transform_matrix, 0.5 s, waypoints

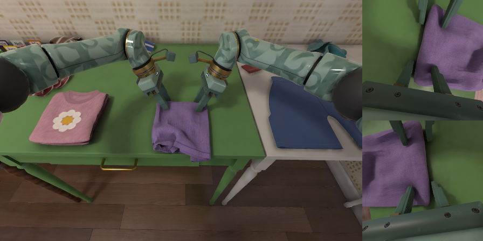R 595 -58 824, -17 40 -90, 98 4 -17, 39. L 602 52 826, -16 -41 -90, -99 4 16, 40. Base. Head 0 52. Camera 195 0 1246, 61 0 -79, 0 -100 0
right matrix: 0.031 0.985 -0.171 0.595 0.916 0.040 0.399 -0.058 0.399 -0.169 -0.901 0.824; gripper: 0.039
left matrix: 0.034 -0.986 -0.163 0.602 -0.910 0.037 -0.413 0.052 0.413 0.162 -0.896 0.826; gripper: 0.040
base: 0.000 0.000 0.000
head: 0.002 0.909

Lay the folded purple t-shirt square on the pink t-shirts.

right matrix: 0.031 0.985 -0.170 0.596 0.916 0.039 0.398 -0.058 0.399 -0.168 -0.901 0.820; gripper: 0.033
left matrix: 0.034 -0.986 -0.162 0.603 -0.910 0.037 -0.413 0.052 0.413 0.161 -0.896 0.821; gripper: 0.034
